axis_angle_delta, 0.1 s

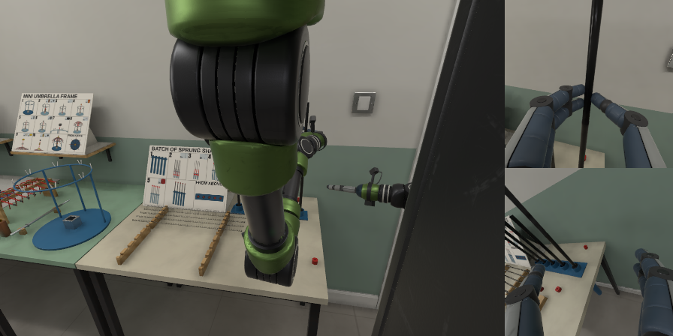R 703 -4 908, 77 51 -39, 42 -86 -30, 126, tips 0 -75 146, 12 74 147, -12 74 147. L 772 164 1110, 98 22 0, 22 -98 -1, 7, tips 0 11 145, 12 -13 147, -12 -13 147. Base. Camera -180 155 1364, 89 21 -40, 22 -97 -2

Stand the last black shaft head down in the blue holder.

right position: 0.0 0.0 0.0; rotation: -1.00 0.07 0.01 0.1; thumb: 0.0 0.0 0.0; index: 0.0 0.0 0.0; middle: 0.0 0.0 0.0
left position: 0.0 0.1 -5.8; gripper: 0.0; thumb: 0.0 -0.7 -0.3; index: 0.0 0.6 -0.3; middle: 0.0 0.6 -0.2
base: 0.0 0.0 0.0
